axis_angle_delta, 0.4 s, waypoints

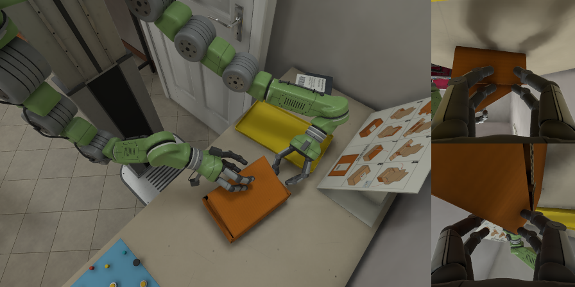R 552 59 938, 66 52 -53, -75 53 -41, 57, tips 18 -35 147, 18 38 147, -18 35 147, -18 -35 147. L 637 165 868, -1 -83 -55, 100 -1 0, 32, tips 19 25 146, 18 -24 146, -18 -20 146, -18 24 147. Base. Camera 688 -170 1578, -36 34 -87, 73 68 -4

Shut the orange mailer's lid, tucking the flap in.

right position: 0.4 0.0 -0.2; rotation: -0.59 0.81 0.00 0.1; gripper: 4.0; thumb: 0.0 0.0 0.0; index: 0.0 -0.6 0.0; middle: 0.0 0.0 0.0; ring: 0.0 0.0 0.0
left position: -0.2 0.0 -0.6; rotation: 0.92 0.21 -0.33 0.4; gripper: 3.3; thumb: 0.0 0.1 0.0; index: 0.0 0.0 0.0; middle: 0.0 -1.8 0.3; ring: 0.0 0.0 -0.1
base: 0.0 0.0 0.0
